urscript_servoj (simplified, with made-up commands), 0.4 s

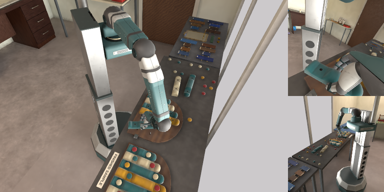R joints 88 84 66 75 -145, 44 -402 79, -35 20 -92, 42 91 3, 40, tips 15 18 124, 22 73 126, 4 74 125. Torso joints 864. Base. Camera -230 -941 997, 31 59 -74, 90 -44 2
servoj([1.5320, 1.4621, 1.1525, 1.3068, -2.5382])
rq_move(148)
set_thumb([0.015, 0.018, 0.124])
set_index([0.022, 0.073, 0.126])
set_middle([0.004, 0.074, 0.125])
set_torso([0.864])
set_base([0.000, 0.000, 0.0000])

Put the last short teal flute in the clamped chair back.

rq_move(188)
set_thumb([0.016, 0.036, 0.121])
set_index([0.021, 0.061, 0.123])
set_middle([0.004, 0.068, 0.124])
set_base([0.083, -0.008, -0.2077])
